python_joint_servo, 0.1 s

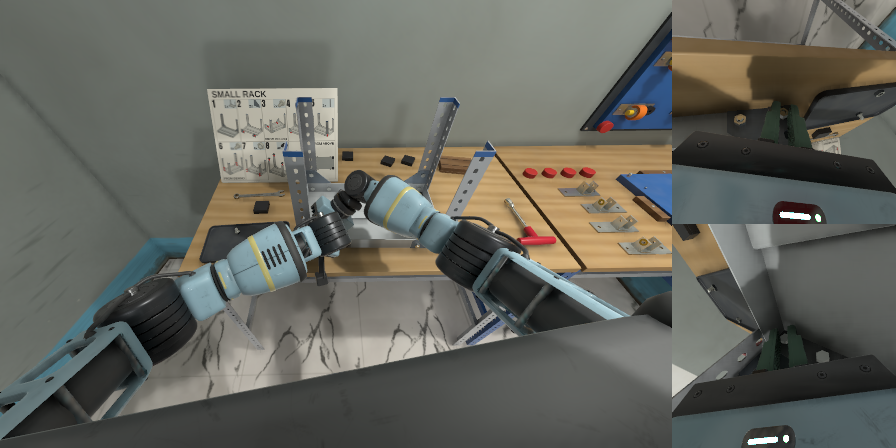R joints 75 9 -61 41 99 -71 -161, 579 -14 24, -12 71 -69, -12 -70 -70, 12. L joints 72 1 -79 74 22 -93 55, 544 -4 23, 49 23 -84, 16 92 35, 12. Torso joints 479. Base. Head -10 49. Camera 139 -14 577, 65 -11 -75, -17 -99 0
right.servo_j([1.305, 0.155, -1.063, 0.717, 1.729, -1.231, -2.811])
right.gripper.move(0.012)
left.servo_j([1.261, 0.015, -1.371, 1.292, 0.382, -1.617, 0.954])
left.gripper.move(0.012)
torso.move(0.479)
base.move(0.000, 0.000, 0.000)
head.move(-0.172, 0.850)

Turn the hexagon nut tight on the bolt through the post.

right.servo_j([1.305, 0.153, -1.062, 0.719, 1.730, -1.230, -2.806])
right.gripper.move(0.000)
left.servo_j([1.280, -0.047, -1.429, 1.209, 0.342, -1.674, 0.925])
left.gripper.move(0.000)
head.move(-0.175, 0.850)
